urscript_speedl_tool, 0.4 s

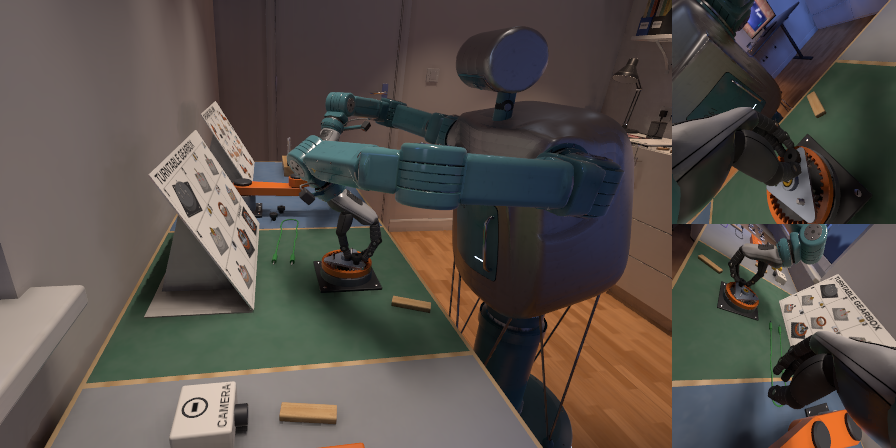R -19 307 1061, 0 100 0, -49 0 -87, 17, tips 15 31 125, 24 62 125, 6 63 125. L 60 371 739, 0 100 0, -100 0 -2, 20, tips 16 -29 125, 24 -65 125, 7 -64 125. Base. Camera 440, 2 38 92, 100 -5 0

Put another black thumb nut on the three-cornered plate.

speedl(in_tool([0.000, 0.000, 0.000, 0.00, 0.00, 0.00]), a=5) # right
rq_move(210) # right
set_thumb([0.000, 0.000, 0.000]) # right
set_index([0.000, 0.000, 0.000]) # right
set_middle([0.000, 0.000, 0.000]) # right
speedl(in_tool([0.000, 0.000, -0.004, 0.00, 0.00, -2.07]), a=5) # left
rq_move(191) # left
set_thumb([0.000, 0.003, 0.000]) # left
set_index([0.001, -0.005, -0.001]) # left
set_middle([0.000, -0.003, 0.001]) # left
set_base([0.000, 0.000, 0.000])
